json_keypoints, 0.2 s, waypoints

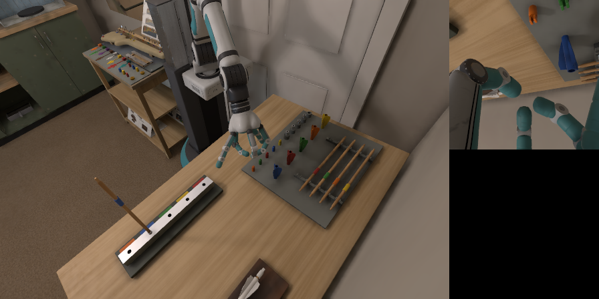R 638 -253 131, 53 -24 -81, 84 27 47, 22, tips 0 -19 133, 113 -36 129, 11 15 133, -11 16 132, -113 -36 129. Base. Camera 977 -563 718, -55 34 -76, 63 76 -11
{"arm": {"points": [574.8, -224.0, 228.7, 620.7, -258.6, 121.3, 655.8, -247.4, 140.8], "thumb": [0.0, -18.9, 132.7], "index": [112.6, -36.3, 129.2], "middle": [10.9, 14.8, 132.6], "ring": [-11.3, 15.6, 132.2], "little": [-112.9, -36.5, 128.9]}, "base": [0.0, 0.0, 0.000]}

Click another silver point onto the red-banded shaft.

{"arm": {"points": [584.2, -172.2, 227.9, 617.5, -193.9, 112.7, 654.8, -185.1, 129.5], "thumb": [0.0, -19.0, 132.7], "index": [112.7, -36.3, 129.1], "middle": [11.0, 14.9, 132.5], "ring": [-11.3, 15.7, 132.2], "little": [-112.4, -36.6, 129.4]}, "base": [-0.1, 0.1, 0.000]}
